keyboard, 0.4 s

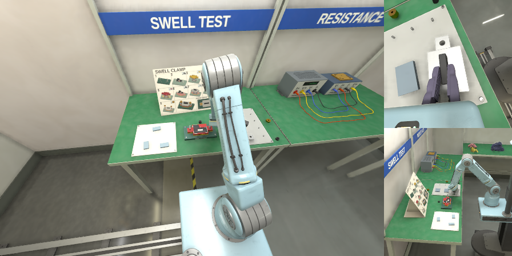R 281 599 453, 78 63 -5, -6 0 -100, 14. Base. Head -8 50. Camera 636, 0 76 65, 100 0 0

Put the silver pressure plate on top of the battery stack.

> a7 r23 w1 x5
